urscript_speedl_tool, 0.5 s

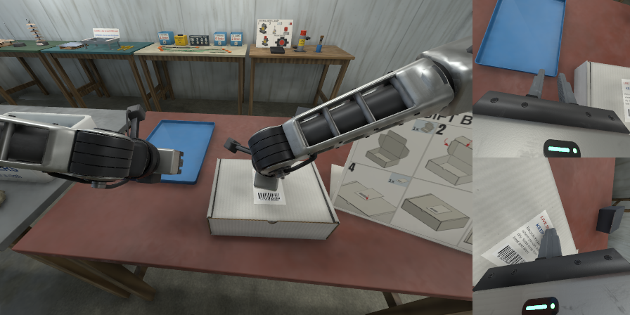R 85 342 325, 15 81 57, 19 -59 79, 0. L -162 305 318, 7 72 69, 99 2 -12, 26. Base. Head 3 42. Camera 442, 0 67 74, 100 0 0

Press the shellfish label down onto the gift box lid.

speedl(in_tool([-0.004, 0.002, -0.030, 0.00, 0.00, 0.00]), a=5) # right
rq_move(255) # right
speedl(in_tool([0.000, 0.000, 0.000, 0.00, 0.00, 0.00]), a=5) # left
rq_move(194) # left
set_base([0.000, 0.000, 0.000])
set_head([0.00, 0.00])
